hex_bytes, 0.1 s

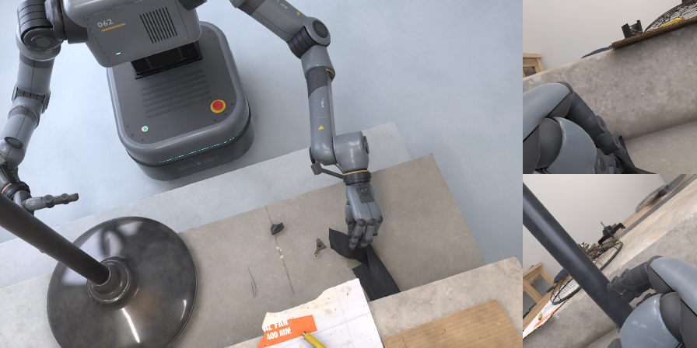R -569 1080 419, 98 18 -8, -7 -9 -99, 96, tips 17 -13 122, 29 106 124, 6 107 125, -18 107 121. L 71 1232 394, -16 79 -59, -40 50 77, 0, tips 16 -40 124, 24 -50 125, 6 -47 124, -14 -43 56. Camera 1302, -11 90 42, 99 12 0

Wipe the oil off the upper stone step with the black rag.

8008007FF8008008000008008008008008008008008008008008008008058BF7A57D280E814FFF800800800800800800800800800800800800
